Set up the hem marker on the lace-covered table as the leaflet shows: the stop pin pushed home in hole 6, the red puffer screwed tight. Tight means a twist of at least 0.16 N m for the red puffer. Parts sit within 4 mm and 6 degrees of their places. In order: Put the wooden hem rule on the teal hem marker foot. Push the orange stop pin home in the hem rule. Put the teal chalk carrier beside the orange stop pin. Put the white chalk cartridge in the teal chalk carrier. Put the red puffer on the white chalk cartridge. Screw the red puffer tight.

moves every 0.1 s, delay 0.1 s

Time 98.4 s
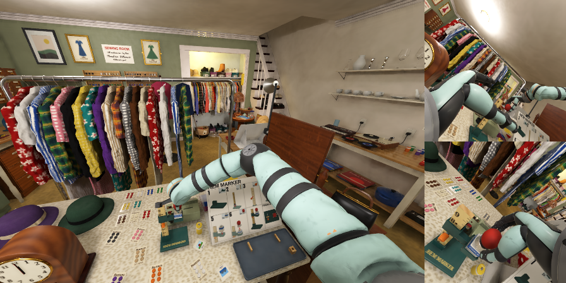C525 R463636367495600501478498597046t513510605i520569606m505569605e532552330 L422630283578483560562529427081t513510603i518411604m503411605e404621173

Rt500505500i500495500m500495500
Rt500504500i500495500m500495500
Rt500504500i500494500m500495500
Rt500504500i500494500m500495500
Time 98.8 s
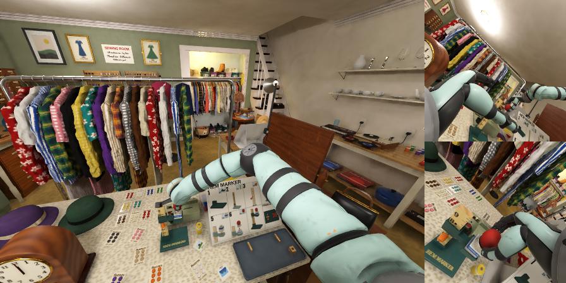C525 R463636367495600501478498597035t513515605i520564606m505563605e532552330 L422630283578483560562529427081t513510603i518411604m503411605e404621173

Rt500505499i500497499m500498499
Rt501516497i500493499m500494498
Rt502525493i499489497m500490496
Rt502526492i499488497m499489496
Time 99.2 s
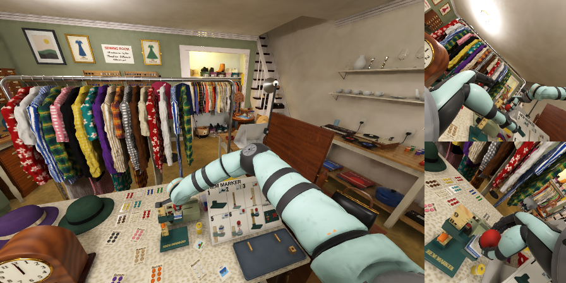C525 R463636367495600501478498597032t513517604i520562606m506561605e532552330 L422630283578483560562530427081t513510603i518411604m503411605e404621173

R501498499499504500500t503526492i498485496m499487496
R501498499499518500500t503524492
R501499500499530500500t502518496i499489498m500491498e476500492
R500499499499534500500t503520495i499488498m500490497
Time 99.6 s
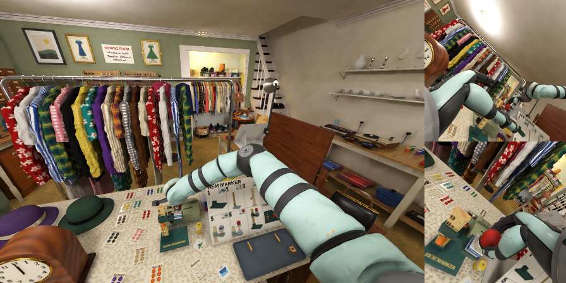C525 R463636367495600501502499600031t512518604i520561605m505560605e526552328 L422630283578483560562530427081t513510603i518411604m503411605e404621173

R500498499499533500500t503523493i498487497m500489496
R501498499499530500500t504526492i498486497m500487496
R501499500499526500500t506526492
R502499500499522500500
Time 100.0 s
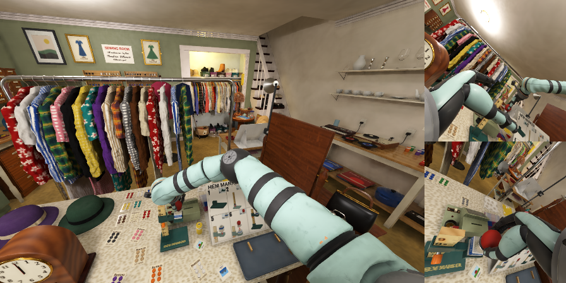C525 R463636367495600501541501591030t509518604i521560606m506561605e519554326 L422630284578483560562529427081t513510603i518411604m503411605e404621174

R502499499499518500500t509526492m499487495
R501499499499515500500
R501499499500512500500
R501499500500509500500t512526491
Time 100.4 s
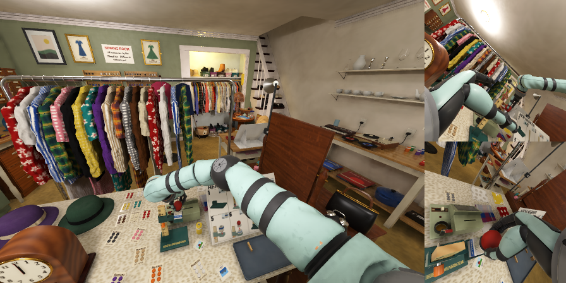C525 R463636367495600501564502576030t507518604i521559606m506561605e511558322 L422630283578483560562529427081t513510603i518411604m503411605e404621173

R502498500500506500500
Rt514527491i497488496m498486495
hold
hold
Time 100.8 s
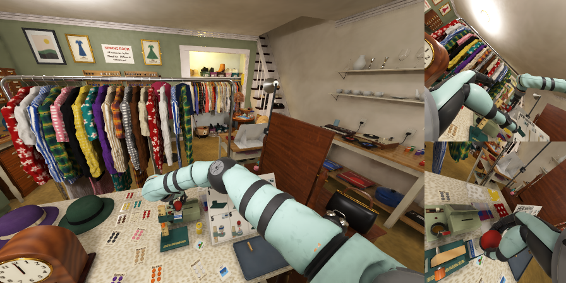C525 R463636367495600501568502574030t509517604i521560605m505560605e511559321 L422630283578483560562529427081t513510603i518411604m503411605e404621173

hold
hold
Rt513527492i497486497m500488496
hold
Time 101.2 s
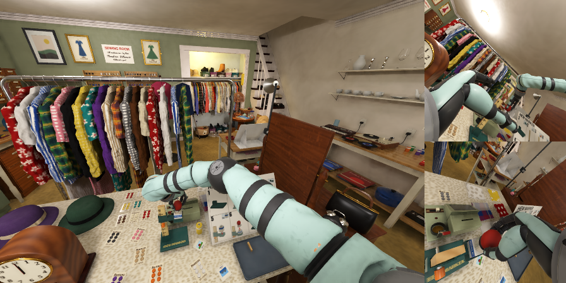C525 R463636367495600501568502574030t510517604i521560605m504560605e511559322 L422630283578483560562530427081t513510603i518411604m503411605e404621174

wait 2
Rt508518496i498491498m500492498
Rt502504500i499498500m500498500
Rt500499500i500501500m500501500
Rt500499500i500502500m500502500
